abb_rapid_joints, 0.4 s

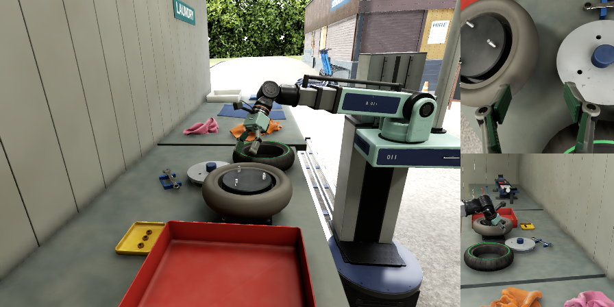R joints 77 97 47 47 32 -69 -30, 310 -608 121, 59 -33 -74, -69 -68 -25, 72. Torso joints 528. Base. Camera 1134 -547 429, -93 -12 -36, -12 99 -3
MoveAbsJ [76.8,97.4,46.5,46.5,32.3,-69.2,-29.9], vmax, fine, tool0;
g_MoveTo 71.8;
Set_torso [527.8];
Set_base [0.0,0.0,0.0];

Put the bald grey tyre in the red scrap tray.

MoveAbsJ [78.3,94.8,35.9,35.9,45.8,-72.4,12.4], vmax, fine, tool0;
Set_base [-0.1,0.0,0.0];
